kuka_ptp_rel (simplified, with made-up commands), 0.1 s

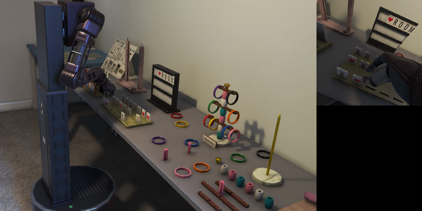R joints -29 13 -40 119 -28 -50 60, 235 23 85, 3 34 -94, 100 -9 0, 7, tips 13 26 105, 13 54 105, 5 37 62, -8 34 55, -18 33 50. Torso joints 784. Base. Camera -499 -1739 738, 49 80 -35, 86 -51 6

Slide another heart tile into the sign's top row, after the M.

PTP_REL {A1 0.16, A2 -0.05, A3 0.04, A4 -0.26, A5 0.07, A6 0.12, A7 0.02}
GRIP(6.8)
